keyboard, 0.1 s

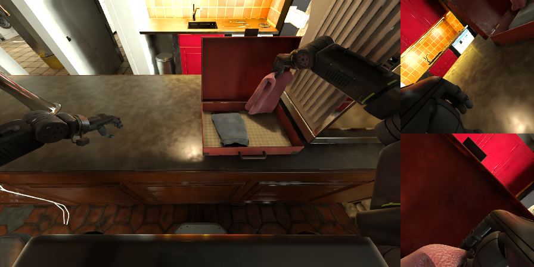R 332 309 586, 0 96 30, -1 -30 96, 3, tips 1 24 103, 18 38 104, 3 42 106, -12 42 103, -24 41 92. L -341 421 339, 7 98 16, -41 17 -90, 32, tips 13 -17 105, 17 -62 105, 3 -62 105, -10 -62 102, -23 -64 92. Base. Head 0 52. Camera 555, 0 79 61, 100 0 0

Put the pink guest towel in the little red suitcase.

R> f3 w3 x3 L> x1
